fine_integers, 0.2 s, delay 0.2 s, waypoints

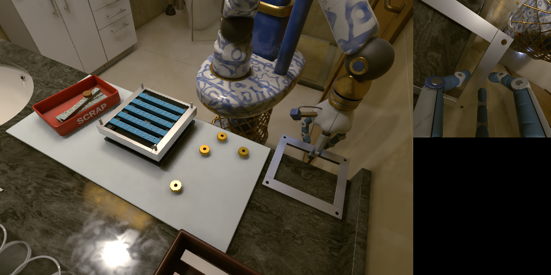R 240 404 10, 0 1 -100, -98 -21 -1, 36, tips 0 -33 147, 19 11 146, -20 12 146. Camera 722 414 481, -51 -39 -77, -65 76 4
23994,40415,983,-24392,19614,75,3598,0,-3280,14673,1924,1142,14644,-1958,1166,14645

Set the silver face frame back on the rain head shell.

24004,40500,998,-24346,19797,69,2662,0,-3339,14668,1296,739,14651,-1331,790,14653
